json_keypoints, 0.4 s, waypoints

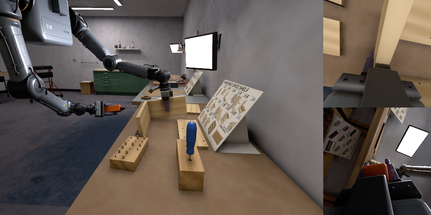R 298 141 913, 89 44 -13, -12 50 86, 46. L 644 111 935, 16 -1 -99, -5 -100 0, 22. Base. Camera 596 -861 1227, 1 96 -28, 100 0 2
{"right": {"points": [191.4, 88.3, 929.1, 301.9, 125.0, 885.1, 293.9, 157.8, 941.7]}, "left": {"points": [624.7, 111.3, 1053.4, 642.6, 89.6, 934.9, 644.5, 131.5, 934.9]}, "base": [0.0, 0.0, 0.000]}

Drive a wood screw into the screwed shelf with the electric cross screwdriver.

{"right": {"points": [199.1, 80.2, 926.1, 308.9, 121.0, 887.9, 300.7, 149.2, 935.7]}, "left": {"points": [623.2, 111.8, 1053.5, 643.0, 100.7, 935.3, 644.0, 120.7, 935.3]}, "base": [-0.3, -0.4, 0.000]}
